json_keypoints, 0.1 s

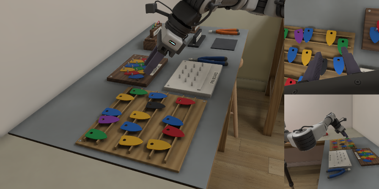R 783 73 919, 56 13 -82, 23 -97 1, 41. Camera 598 741 1230, 26 -83 -50, -96 -28 -4
{"arm": {"points": [715.8, 58.0, 1017.2, 776.3, 102.9, 919.0, 790.2, 44.0, 919.4]}}

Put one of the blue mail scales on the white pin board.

{"arm": {"points": [715.9, 57.1, 1003.8, 779.1, 101.4, 907.1, 791.5, 42.2, 907.0]}}
